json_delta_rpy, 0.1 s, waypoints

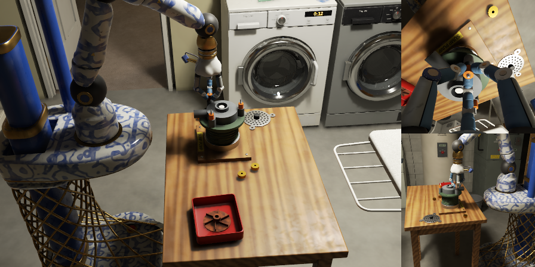R 438 79 975, 0 0 -100, 91 42 0, 10, tips 0 -12 146, 11 7 146, -13 7 146. Base. Camera 410 -1197 1784, -1 80 -61, 100 -3 -4

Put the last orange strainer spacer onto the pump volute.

{"arm": {"position": {"x": 0.6, "y": -0.8, "z": -5.2}, "rotation": {"roll": 0.2, "pitch": -0.3, "yaw": 0.1}, "grip": 0.00, "thumb": {"thumb_x": 0.0, "thumb_y": 13.5, "thumb_z": -7.2}, "index": {"index_x": -16.0, "index_y": -8.5, "index_z": -9.3}, "middle": {"middle_x": 19.9, "middle_y": -11.1, "middle_z": -12.9}}, "base": {"forward": 0.0, "left": -0.1, "turn_left": 0.0}}
